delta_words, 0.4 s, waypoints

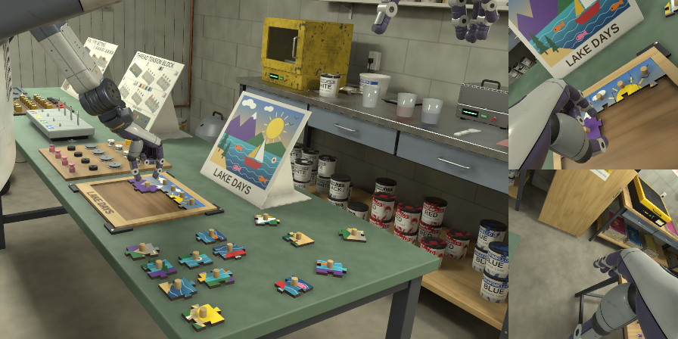R 206 9 628, 0 100 0, 97 0 26, 96, tips 15 -12 123, 21 106 124, 4 106 125, -13 107 122, -28 104 102. L -237 415 1182, 3 100 -3, -79 0 -61, 18, tips 15 -24 124, 15 -70 125, 6 -43 73, -10 -41 63, -21 -39 58. Camera 478, 2 31 95, 100 -7 0

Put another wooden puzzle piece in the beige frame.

R away 1 tipaway 0 L right 18 up 1 near 105 tipaway 1 cw 33 close 1t500499500i500500500m500499502r500501502l500500501
